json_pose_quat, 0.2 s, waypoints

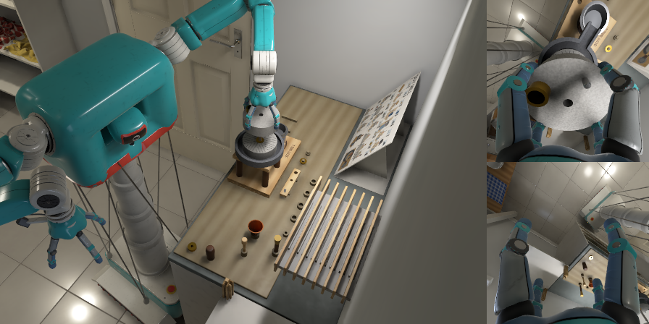R 328 -360 372, 0 0 -100, 0 100 0, 126, tips 0 -73 123, 72 0 123, 0 72 123, -72 0 123. L 378 315 306, 0 1 -100, 8 100 1, 111, tips 0 63 124, 62 0 124, 0 -62 124, -62 0 124. Base. Camera 952 -543 1279, -39 52 -76, 79 61 1
{"right": {"position": [0.328, -0.360, 0.372], "rotation": [0.002, 0.001, -1.000, -0.001], "gripper": 0.126, "thumb": [0.000, -0.073, 0.123], "index": [0.072, 0.000, 0.123], "middle": [0.000, 0.072, 0.123], "ring": [-0.072, 0.000, 0.123]}, "left": {"position": [0.378, 0.315, 0.306], "rotation": [0.001, -0.042, -0.999, -0.003], "gripper": 0.111, "thumb": [0.000, 0.063, 0.124], "index": [0.062, 0.000, 0.124], "middle": [0.000, -0.062, 0.124], "ring": [-0.062, 0.000, 0.124]}, "base": [0.000, 0.000, 0.000]}

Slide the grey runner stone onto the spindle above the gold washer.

{"left": {"position": [0.377, 0.314, 0.307], "rotation": [-0.003, -0.042, -0.999, -0.001], "gripper": 0.096, "thumb": [0.000, 0.020, 0.120], "index": [0.001, 0.000, 0.110], "middle": [-0.001, 0.000, 0.110], "ring": [0.000, 0.000, 0.110]}}
